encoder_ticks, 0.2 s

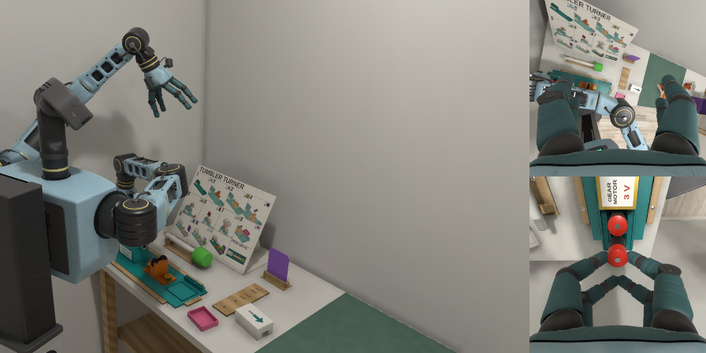R joints 91 -13 -99 59 96 -75 -90, 464 161 921, 5 13 -99, -95 31 -1, 20, tips 19 -18 130, 19 18 131, -19 6 126, -19 -5 126. L joints 127 1 -61 55 -83 104 -24, 455 -67 1368, 35 -36 -87, -7 -93 36, 112, tips 19 66 131, 19 -66 131, -19 -66 131, -19 66 131. Torso joints 687. Base. Camera -724 -929 1697, 85 39 -35, 44 -90 7
3088,1896,919,2719,3137,1200,1022,20,19,-18,130,19,18,131,-19,6,126,-19,-5,126,3493,2054,1350,2675,1109,3229,1773,112,19,66,131,19,-66,131,-19,-66,131,-19,66,131,687,0,0,2048

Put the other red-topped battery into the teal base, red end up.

3079,1894,914,2717,3131,1206,1021,5,19,-2,124,19,-6,120,-19,-3,121,-19,3,121,3493,2054,1350,2676,1109,3229,1774,112,19,66,131,19,-66,131,-19,-66,131,-19,66,131,687,0,0,2048
